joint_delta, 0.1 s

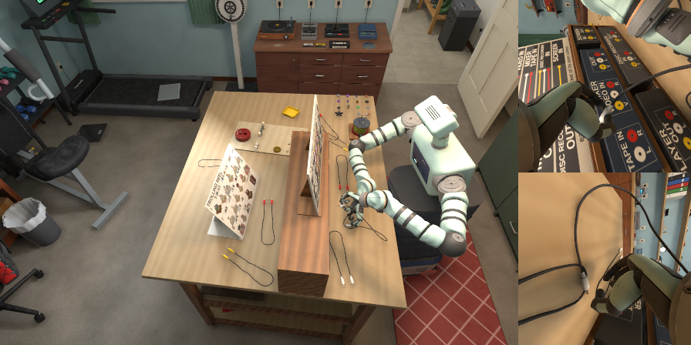R joints 82 13 -68 89 54 -65 9, 518 189 39, 57 3 -82, -6 100 0, 10, tips 14 23 91, 15 55 91, 5 37 62. L joints 86 87 -61 120 88 -46 -15, 589 208 217, 69 14 -71, -20 98 0, 3, tips 14 -28 91, 15 -48 91, 5 -38 52. Torso joints 173. Base. Camera 941 991 1413, 1 -65 -76, -100 6 -6

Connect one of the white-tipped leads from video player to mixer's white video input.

R497500499498496505497501t500500500i500500500m500500500 L500500500500500500500497t500496499i501505497m500500500 B500500500
